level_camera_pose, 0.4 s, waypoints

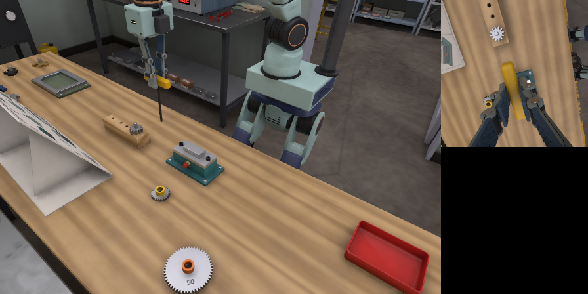R -161 344 707, -1 100 0, 62 1 79, 17. Base. Camera 596, 2 63 78, 100 -3 0
R460586427499600500562501579017 B500500500

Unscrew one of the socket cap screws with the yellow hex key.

R474592418500600500591500541000
